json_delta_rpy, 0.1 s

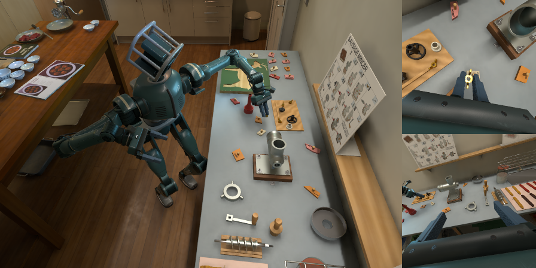R 432 -240 339, 66 64 -40, 70 -72 0, 110. L 434 425 123, 52 -7 -85, -8 -100 4, 17. Base. Camera 1068 -505 1118, -55 41 -73, 63 77 -5

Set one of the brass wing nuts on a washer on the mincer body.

{"left": {"position": {"x": 13.2, "y": -21.7, "z": -1.4}, "rotation": {"roll": 0.3, "pitch": -0.7, "yaw": 1.8}, "grip": 0.09}}
